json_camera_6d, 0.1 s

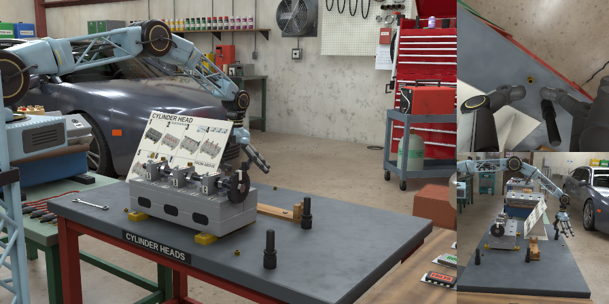R 27 72 1927, 0 98 22, 99 3 -11, 24, tips 0 -25 158, 30 125 157, 0 22 160, -30 123 159. Camera 524, 0 -98 -21
{"arm": {"position": [0.027, 0.072, 1.927], "rotation": [0.116, -0.215, 0.970, 0.993, 0.025, -0.113], "gripper": 0.024, "thumb": [0.000, -0.025, 0.158], "index": [0.030, 0.125, 0.157], "middle": [0.000, 0.022, 0.160], "ring": [-0.030, 0.123, 0.159]}}

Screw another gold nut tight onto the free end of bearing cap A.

{"arm": {"position": [0.024, 0.093, 1.935], "rotation": [0.081, -0.215, 0.973, 0.997, 0.018, -0.079], "gripper": 0.024, "thumb": [0.000, -0.025, 0.158], "index": [0.030, 0.124, 0.157], "middle": [0.000, 0.023, 0.160], "ring": [-0.030, 0.125, 0.157]}}
